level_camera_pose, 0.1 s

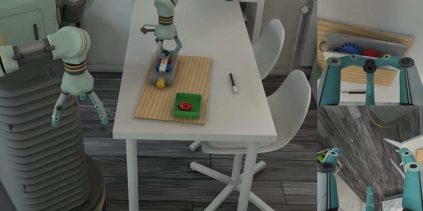R -225 812 1068, 0 100 0, 83 0 56, 142, tips 0 -82 147, 71 41 147, -71 41 147. L 35 947 1646, 1 100 0, -52 0 86, 23, tips 0 19 130, 17 -9 131, -17 -9 131. Camera 1030, 0 59 81, 100 -1 0
R444703517500600500583500556142t500500500i500500500m500500500 L509737661501600500448500586023t500500500i500500500m500500500

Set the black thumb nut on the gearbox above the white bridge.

L509737661501600500457500590008t500495498i490505494m509505494
